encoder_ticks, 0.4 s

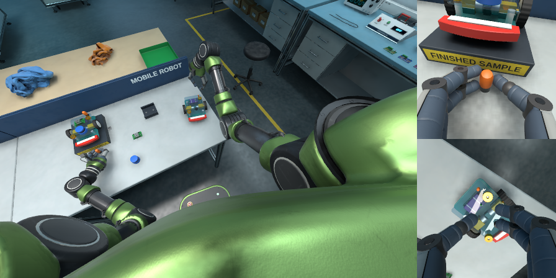R joints 0 39 79 27 -87 141, 719 -174 1023, 0 0 -100, -71 -70 0, 23, tips 0 -21 145, 12 20 146, -12 20 146. L joints 46 1 89 70 -75 23, 562 485 883, 87 23 -44, 26 -97 0, 15, tips 0 16 146, 12 -15 147, -12 -16 146. Torso joints 649. Base. Camera 92 -19 1633, 41 -14 -90, -33 -94 0
2053,2489,2945,2357,1057,3656,23,0,-21,145,12,20,146,-12,20,146,2576,2059,3066,2841,1190,2308,15,0,16,146,12,-15,147,-12,-16,146,649,0,0,2048

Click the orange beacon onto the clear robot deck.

2053,2468,2983,2355,1049,3636,23,0,-20,145,12,19,146,-12,19,146,2576,2058,3075,2839,1187,2316,0,0,0,139,12,-6,143,-12,-4,142,649,0,0,2048
